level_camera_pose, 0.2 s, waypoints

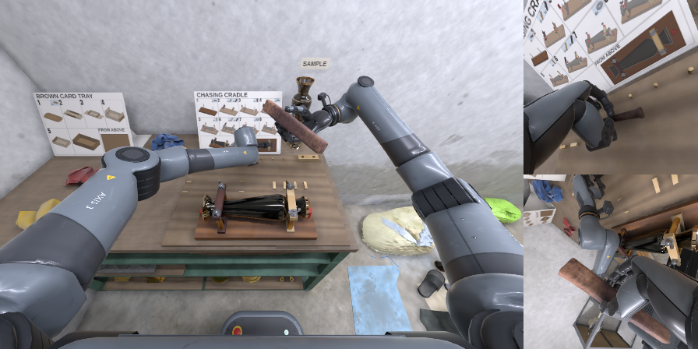R 65 253 451, -79 -52 -32, -45 85 -27, 30, tips 17 24 123, 26 70 125, 6 70 124, -15 70 121. L -96 560 603, -10 99 -6, 34 -2 -94, 0, tips 16 -36 107, 24 -52 109, 6 -45 64, -14 -43 57. Base. Head 0 47. Camera 603, 0 73 68, 100 0 0
R516563363421448468455585473030t500500500i500500500m500500500r500500500 L476640401490599494534498406000t500500500i500500500m500500500r500500500 B500500500 E500500

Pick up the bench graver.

R516563363420449468456586473016t502529491i499482495m500491498r500495499 L483629386521597488531481407000t504486493i499514489r500501501 B500500501
